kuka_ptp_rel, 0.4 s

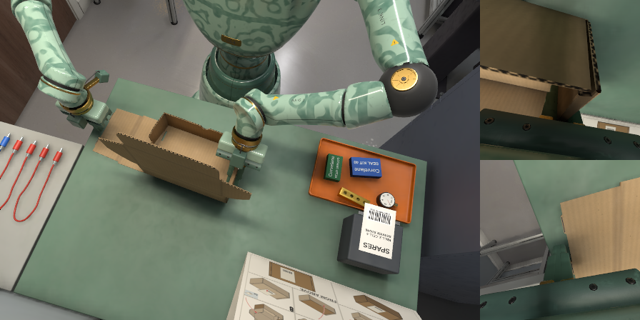R joints 64 47 -70 97 99 -105 80, 491 -259 792, -1 0 -100, 0 100 0, 0. L joints 100 30 -124 113 59 -72 125, 513 137 811, 52 -1 -85, 1 100 -1, 9. Torso joints 280. Base. Camera 741 188 1591, -34 -6 -94, -33 94 6

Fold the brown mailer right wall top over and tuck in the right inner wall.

R: PTP_REL {A1 0.22, A2 -0.58, A3 -0.40, A4 0.56, A5 0.01, A6 -0.37, A7 1.33}
L: PTP_REL {A1 0.02, A2 0.05, A3 0.00, A4 0.03, A5 -0.02, A6 0.03, A7 -0.03}
L: GRIP(4.2)
SET_base({forward -0.1, left -0.2, turn_left -0.04})
